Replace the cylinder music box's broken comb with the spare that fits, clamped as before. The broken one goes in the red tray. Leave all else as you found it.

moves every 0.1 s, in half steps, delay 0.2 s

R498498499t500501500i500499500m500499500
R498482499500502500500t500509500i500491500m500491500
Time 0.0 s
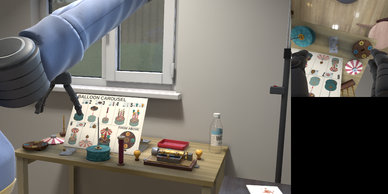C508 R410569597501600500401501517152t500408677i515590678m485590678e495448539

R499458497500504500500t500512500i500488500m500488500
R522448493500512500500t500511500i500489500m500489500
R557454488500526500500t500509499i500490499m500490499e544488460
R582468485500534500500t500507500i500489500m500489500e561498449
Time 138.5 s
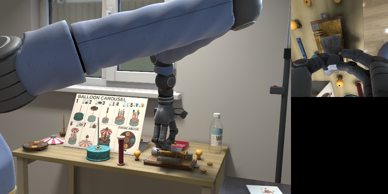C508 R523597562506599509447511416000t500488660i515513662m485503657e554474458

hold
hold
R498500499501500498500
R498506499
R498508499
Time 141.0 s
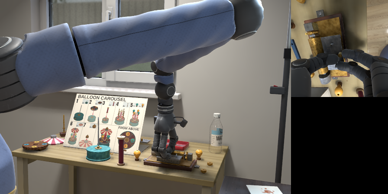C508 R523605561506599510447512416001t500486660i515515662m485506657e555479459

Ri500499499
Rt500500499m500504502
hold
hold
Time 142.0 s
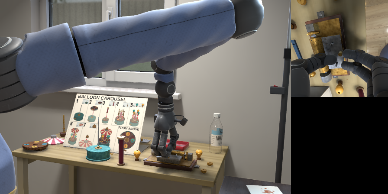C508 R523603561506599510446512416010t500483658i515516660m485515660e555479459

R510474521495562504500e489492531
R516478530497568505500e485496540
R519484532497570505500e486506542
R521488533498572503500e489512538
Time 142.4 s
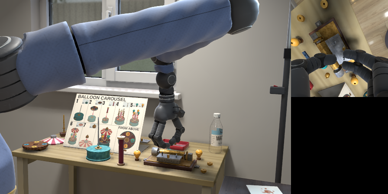C508 R525595565507600505417509444012t500482658i515517660m485517660e553476462

R523490535499572504500e491514535
R519492537499572504500e492516533
R520494535499572504500e488504533
R520496535501570506500e484494530
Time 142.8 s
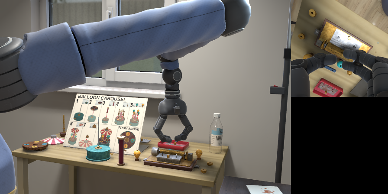C508 R530593573504600500400504496012t500482658i515517660m485517660e551477470

R521496533502570504500e490504525
R521496533502570504500e497522522
R521498536504572505500e500528517
R521500533505570503500e502528516
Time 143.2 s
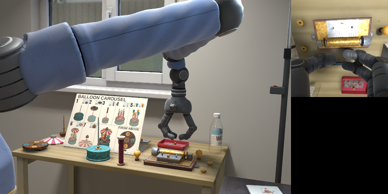C508 R535593580500600499413501549012t500482658i515517660m485517660e548477476

R519498532503570502500e502528511
R519500532504570501500e499524516
R521502533506570502500e493506517
R519506532506572502500e494508516
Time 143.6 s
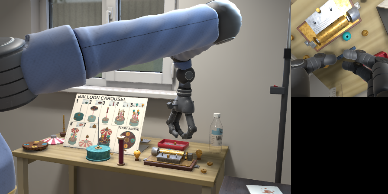C508 R540593588498600502452497588012t500482658i515517660m485517660e548482480

R514514526507570500500e501526513
R509524518506568499500e504534508
R503524509506560499500
R499522502506548499500
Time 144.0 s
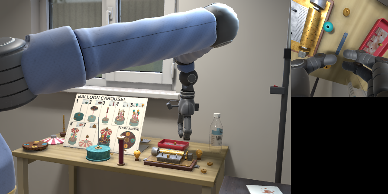C508 R544597595500600507504493600012t500482658i515517660m485517660e547484483

R498512499503526499500
hold
hold
hold
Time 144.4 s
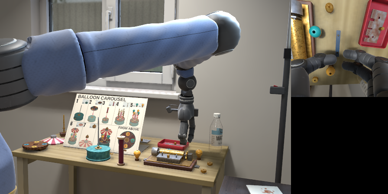C508 R545601596503600508533491594012t500482658i515517660m485517660e549489483

R497516498
R497538498501500498500
R499546497
R499540497e501522506
R498530499
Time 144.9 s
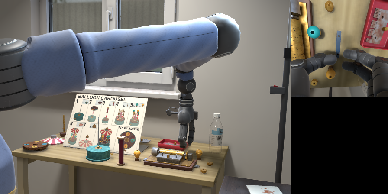C508 R545606596503600509532491594012t500482658i515517660m485517660e549492483

R497518501
R497512501
R497508498
hold
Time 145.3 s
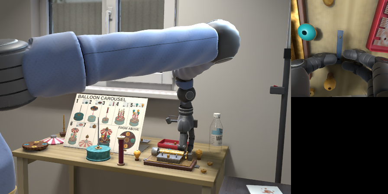C508 R545613596503600509532491594012t500482658i515517660m485517660e549495484

hold
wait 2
Rt500504500i500496500m500496500
Rt500505500m500495500
Rt500505500i500496500
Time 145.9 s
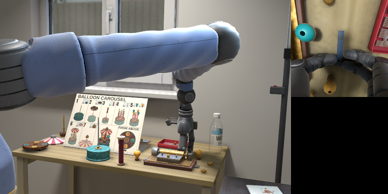C508 R545615596503600509532490594012t500482658i515517660m485517660e549496484

Rt500504500i500496500m500495500
Rt500500499i500499500m500499499
Rt500503497i500497498m500496497
Rt500506496i500495497m500494496
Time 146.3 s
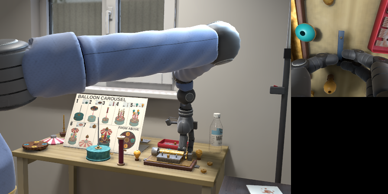C508 R545614596503600509532490594005t500486659i515514660m485514661e549496484

Rt500507496i500495497
Rt500508496i500494497m500493497
hold
hold
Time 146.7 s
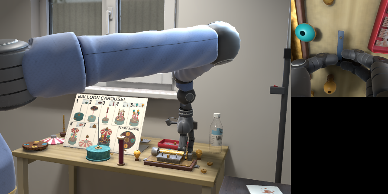C508 R545615596503600509532490594005t500485659i515513660m485513660e549496484

R497492501
R497488501
R498480499
R498476499
R498472499
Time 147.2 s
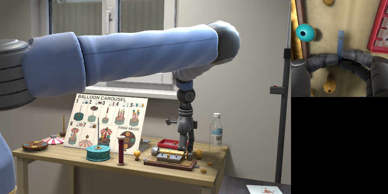C508 R545614596503600509532490594005t500485659i515513660m485513660e549496484

R498472499
R498480499
hold
hold
